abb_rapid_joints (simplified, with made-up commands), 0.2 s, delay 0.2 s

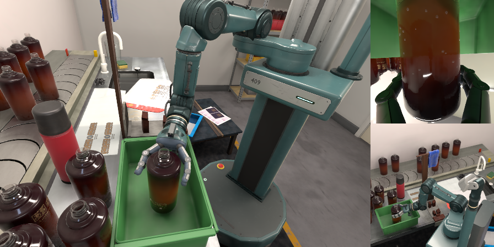R joints 74 -71 75 101 -38 -70 -87, 559 -27 138, 79 54 -30, -57 82 1, 93, tips 0 -55 122, 10 52 123, -10 53 123. Torso joints 679. Camera 746 191 492, -61 -54 -58, -70 71 8
MoveAbsJ [74.4,-71.4,75.3,101.4,-38.2,-70.3,-87.5], v10, fine, tool0;
g_MoveTo 93.5;
Set_thumb [0.0,-55.4,121.8];
Set_index [9.7,51.7,123.3];
Set_middle [-9.7,53.2,122.8];
Set_torso [679.2];

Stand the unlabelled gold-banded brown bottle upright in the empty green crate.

MoveAbsJ [81.2,-76.0,57.5,114.8,-41.7,-67.1,-84.2], v400, fine, tool0;
g_MoveTo 105.9;
Set_thumb [0.0,-62.7,122.7];
Set_index [9.7,62.9,123.2];
Set_middle [-9.7,61.9,122.9];
Set_torso [677.0];
